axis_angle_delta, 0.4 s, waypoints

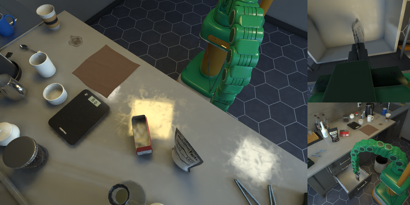R 522 256 457, 0 -1 -100, 0 -100 1, 6. Camera 1120 305 1674, -37 -31 -88, -63 78 -1

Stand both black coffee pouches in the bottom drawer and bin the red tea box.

position: 0.0 0.0 -5.6; rotation: 0.64 0.14 0.76 0.2; gripper: 0.0
